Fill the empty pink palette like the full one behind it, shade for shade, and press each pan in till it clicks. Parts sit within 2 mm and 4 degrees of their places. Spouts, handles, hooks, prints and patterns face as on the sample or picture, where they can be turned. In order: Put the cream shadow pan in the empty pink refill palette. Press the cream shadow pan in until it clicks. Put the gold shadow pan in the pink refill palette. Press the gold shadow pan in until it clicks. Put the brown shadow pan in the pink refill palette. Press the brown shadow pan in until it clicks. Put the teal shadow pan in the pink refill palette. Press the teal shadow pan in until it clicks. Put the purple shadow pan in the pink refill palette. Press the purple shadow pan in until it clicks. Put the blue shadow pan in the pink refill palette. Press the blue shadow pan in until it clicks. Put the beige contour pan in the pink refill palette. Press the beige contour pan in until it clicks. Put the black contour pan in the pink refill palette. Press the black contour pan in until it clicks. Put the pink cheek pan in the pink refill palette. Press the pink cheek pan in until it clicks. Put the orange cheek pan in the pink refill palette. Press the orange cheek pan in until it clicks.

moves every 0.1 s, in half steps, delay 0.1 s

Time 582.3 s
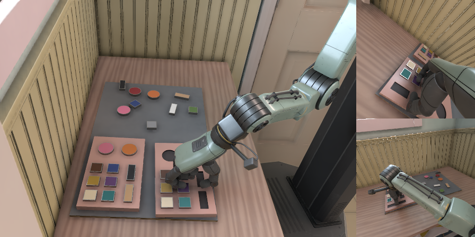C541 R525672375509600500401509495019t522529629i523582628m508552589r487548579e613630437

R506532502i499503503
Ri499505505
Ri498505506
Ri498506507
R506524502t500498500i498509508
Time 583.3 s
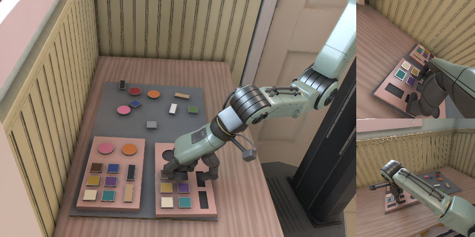C541 R524667380510600500400510499026t522527629i521592634m508552589r487548580e612630437

R450488591501524503500i501494496
R447498594501524503500
R447500594503524503500
R449500594503526503500
R447500594502526505500
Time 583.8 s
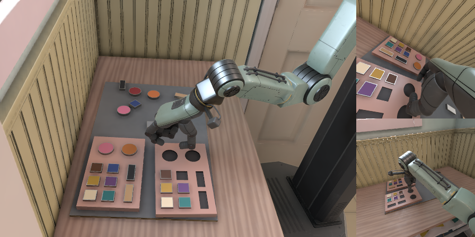C541 R509664405507600499403508522024t523527629i522586630m508552589r487548580e609630442

R447502594502524505500
R449504594503524503500
R448506592503526503500
R448506592502526505500
R448506592502524505500
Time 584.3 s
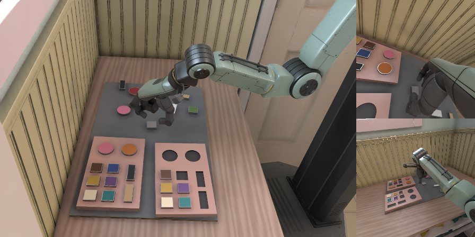C541 R495665431504600499411505545024t523527629i522586630m508552589r487548580e602628447

R448506592502524505500
R450510591502524505500
R453514583502522505500
R464516564503518503500
R476518542503512503500
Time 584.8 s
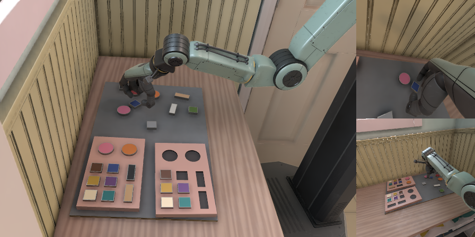C541 R481668456501600499423501563024t523527629i522586630m508552589r487548580e592625451

R486514521501506503500
R496508505
R500504500
hold
hold
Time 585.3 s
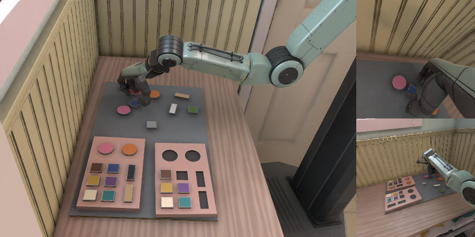C541 R479671460500600500425500566024t523527629i522586630m508552589r487548580e589624453

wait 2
R501512498
R503524499503502499500
R503526499
R501524498500500500500i500498500
R500520500t500504500i501495500
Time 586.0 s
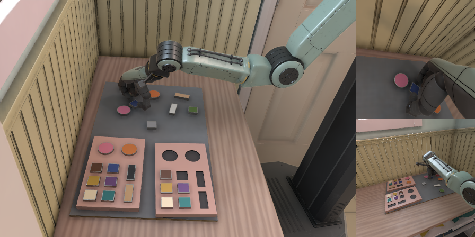C541 R479674460501600501426500567024t523527629i522586630m508552589r487548580e589624452

R502514501
R500508500t500504500i501495500
Ri501495500
Rt499502500i500495500
Rt500502500i500495500
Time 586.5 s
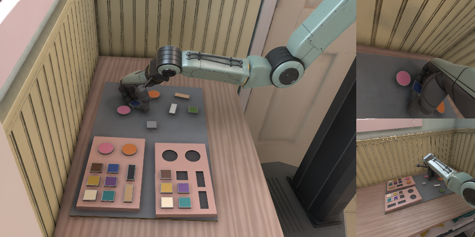C541 R479678460500600500426500567016t523531629i524580630m508552589r487548580e590624452

Rt500499500i500499500
Rt500502499i500498499m500500497r500501497
R502500501m500500496r500500496
R502488501t500504499i500496499m500500496
R501472496500498500500m500500496r500500497
R511462476499494502500i501495499m500500496r500500497
